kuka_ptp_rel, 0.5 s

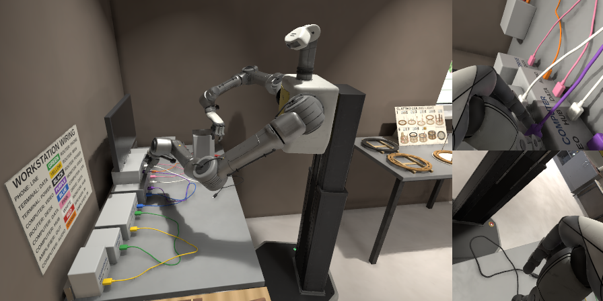R joints 54 82 -63 125 123 -67 -98, 439 -284 218, 14 15 -98, -73 68 0, 17, tips 15 27 134, 16 74 135, 7 47 80, -11 44 71. L joints 52 15 -56 72 36 -44 -27, 774 -56 122, 53 10 -84, -20 98 0, 3, tips 16 -37 134, 17 -65 136, 7 -47 70, -11 -45 61. Torso joints 788. Base. Camera 299 1075 776, 5 -91 -42, -100 -7 1

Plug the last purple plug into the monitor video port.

R: PTP_REL {A1 0.05, A2 -0.24, A3 -0.04, A4 -0.38, A5 0.03, A6 -0.18, A7 -0.08}
R: GRIP(17.1)
L: PTP_REL {A1 0.83, A2 -0.36, A3 -0.06, A4 -1.97, A5 1.38, A6 0.87, A7 -1.13}
L: GRIP(0.0)
